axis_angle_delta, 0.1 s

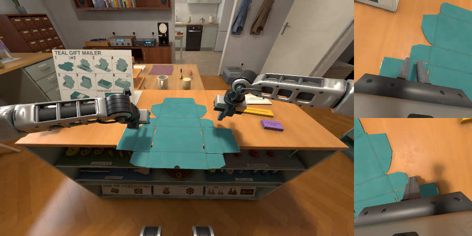R 536 -201 45, 27 5 -96, -14 -99 -10, 0. L 508 161 44, 57 -1 -82, -1 -100 0, 18. Base. Head 0 42. Camera 124 1 413, 74 0 -67, 0 -100 0

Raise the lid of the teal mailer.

right position: 1.0 -1.1 0.9; rotation: 0.60 0.45 -0.67 20.2
left position: -4.3 -5.1 0.7; rotation: 0.13 0.96 -0.24 2.1; gripper: 4.3
base: 0.0 0.0 0.0
head: 0.1 -0.2
